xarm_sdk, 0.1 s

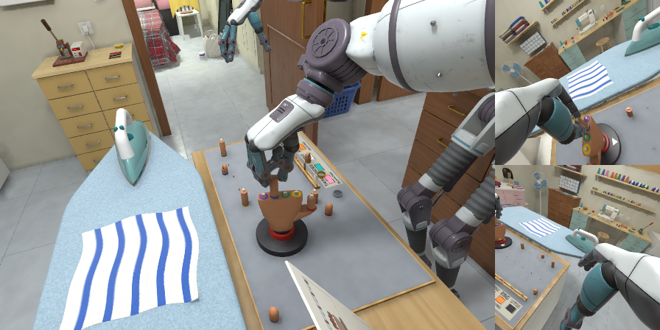R 662 -364 267, -6 25 -97, 97 24 0, 119, tips 21 -14 152, 30 130 154, 6 130 154. L 751 206 189, 2 0 -100, -98 -19 -2, 6, tips 22 -40 153, 24 -76 155, 9 -56 79. Camera 872 661 573, -13 -79 -60, -97 22 -10
right.set_servo_cartesian([662.1, -363.9, 267.4, -179.9, -15.0, 103.8])
right.set_gripper_position(850)
right.move_thumb(21.4, -13.5, 151.9)
right.move_index(29.9, 129.6, 153.6)
right.move_middle(5.8, 130.2, 154.5)
left.set_servo_cartesian([751.1, 205.9, 189.3, -179.1, 0.1, -78.9])
left.set_gripper_position(43)
left.move_thumb(22.3, -39.6, 153.3)
left.move_index(23.9, -76.0, 154.8)
left.move_middle(8.5, -55.9, 79.0)

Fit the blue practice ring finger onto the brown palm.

right.set_servo_cartesian([661.9, -364.0, 267.1, -179.9, -15.0, 103.8])
right.move_thumb(21.3, -13.4, 152.0)
right.move_index(30.0, 129.5, 153.6)
right.move_middle(5.7, 130.2, 154.5)
left.set_servo_cartesian([751.0, 206.0, 189.4, -179.1, 0.1, -78.9])
left.set_gripper_position(58)
left.move_thumb(22.3, -37.6, 153.3)
left.move_index(22.9, -79.0, 154.9)
left.move_middle(8.5, -55.1, 79.7)
